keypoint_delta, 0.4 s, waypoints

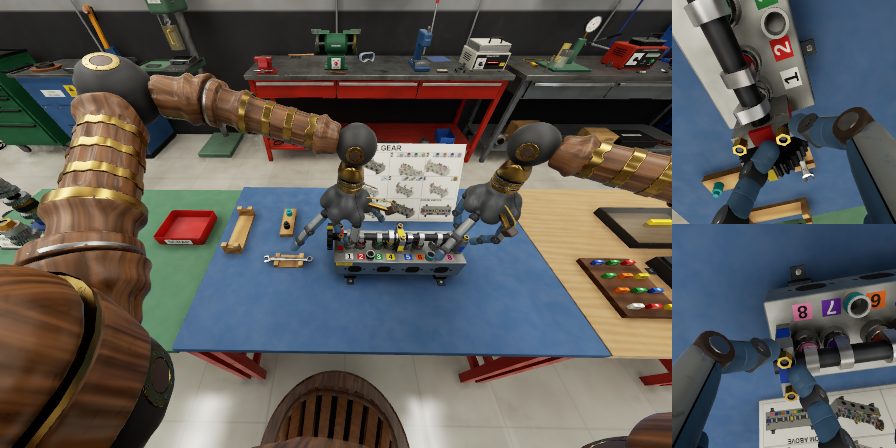R 382 509 407, -1 100 0, -57 0 82, 18, tips 0 -19 178, 135 0 166, 0 19 179, -136 0 166. L 15 510 411, -9 100 0, 44 4 -90, 20, tips 0 20 179, 138 0 163, 0 -20 179, -141 0 161. Base. Head 10 48. Camera 689, 0 75 66, 100 0 0

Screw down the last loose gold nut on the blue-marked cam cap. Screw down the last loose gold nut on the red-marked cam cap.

R499501501515499507487500491t500501500i511500491m500500500r491500493 L500501501500500505499500494t500500500i507500494m500500499r496500496 B500500500
